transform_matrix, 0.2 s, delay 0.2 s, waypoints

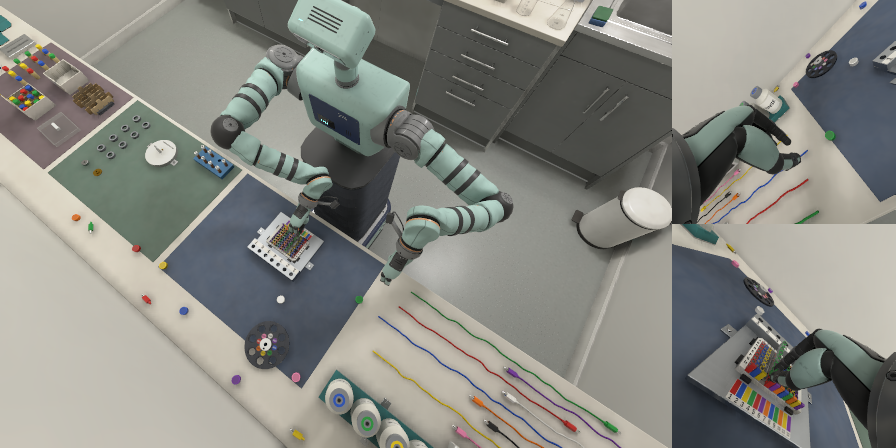R 422 76 58, 23 0 -97, 97 -7 23, 0, tips 13 33 105, 14 46 106, 6 37 57. L 402 399 191, 0 0 -100, -100 -9 0, 7, tips 13 -25 104, 13 -53 106, 6 -37 62. Base. Camera 629 411 1012, -30 -24 -92, -59 81 -2
right matrix: 0.065 0.970 0.234 0.422 0.998 -0.067 0.002 0.076 0.018 0.233 -0.972 0.058; gripper: 0.000; thumb: 0.013 0.033 0.105; index: 0.014 0.046 0.106; middle: 0.006 0.037 0.057
left matrix: 0.085 -0.996 0.001 0.402 -0.996 -0.085 -0.005 0.399 0.005 -0.001 -1.000 0.191; gripper: 0.007; thumb: 0.013 -0.025 0.104; index: 0.013 -0.053 0.106; middle: 0.006 -0.037 0.062
base: 0.000 0.000 0.000

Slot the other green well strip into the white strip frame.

right matrix: 0.064 0.958 0.280 0.422 0.998 -0.069 0.006 0.076 0.025 0.279 -0.960 0.049; gripper: 0.001; thumb: 0.014 0.040 0.103; index: 0.015 0.039 0.104; middle: 0.005 0.037 0.058
left matrix: 0.081 -0.997 0.015 0.403 -0.997 -0.081 0.002 0.398 -0.001 -0.015 -1.000 0.190; gripper: 0.008; thumb: 0.012 -0.025 0.104; index: 0.012 -0.054 0.106; middle: 0.006 -0.037 0.063
